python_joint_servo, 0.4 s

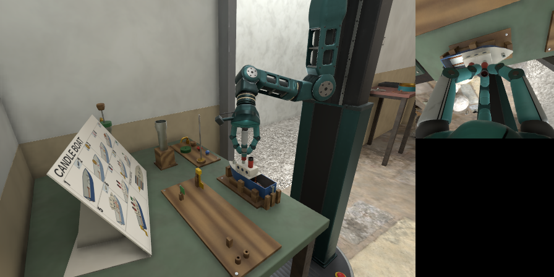R joints 25 -11 118 38 -91 116, 341 -48 142, 0 0 -100, -71 -71 -1, 12, tips 0 -16 152, 13 7 152, -11 7 152. Torso joints 836. Base. Camera 811 435 460, -52 -77 -38, -82 57 -3
arm.servo_j([0.439, -0.184, 2.055, 0.655, -1.587, 2.025])
arm.gripper.move(0.012)
arm.move_thumb(0.000, -0.016, 0.152)
arm.move_index(0.013, 0.007, 0.152)
arm.move_middle(-0.011, 0.007, 0.152)
torso.move(0.836)
base.move(0.000, 0.000, 0.000)

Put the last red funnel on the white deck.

arm.servo_j([0.440, -0.188, 2.022, 0.655, -1.558, 2.002])
arm.gripper.move(0.000)
arm.move_thumb(0.000, -0.010, 0.150)
arm.move_index(0.005, 0.003, 0.148)
arm.move_middle(-0.004, 0.003, 0.149)
